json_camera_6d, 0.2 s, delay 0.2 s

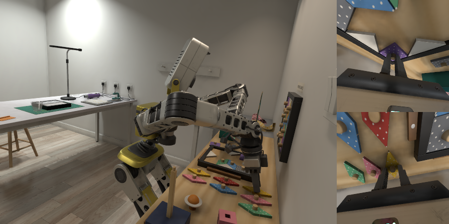R 317 265 700, 18 98 9, 45 -17 88, 28. L 372 201 935, 42 86 29, -17 -24 96, 12. Base. Camera 1214, 9 -97 -23
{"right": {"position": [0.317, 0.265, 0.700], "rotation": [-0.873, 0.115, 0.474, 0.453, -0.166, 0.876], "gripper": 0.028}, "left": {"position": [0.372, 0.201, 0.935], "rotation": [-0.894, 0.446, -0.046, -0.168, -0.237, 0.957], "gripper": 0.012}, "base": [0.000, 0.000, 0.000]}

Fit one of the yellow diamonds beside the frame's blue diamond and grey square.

{"right": {"position": [0.317, 0.264, 0.700], "rotation": [-0.873, 0.114, 0.474, 0.453, -0.166, 0.876], "gripper": 0.000}, "left": {"position": [0.372, 0.202, 0.935], "rotation": [-0.893, 0.447, -0.050, -0.173, -0.237, 0.956], "gripper": 0.028}, "base": [0.000, 0.000, 0.000]}
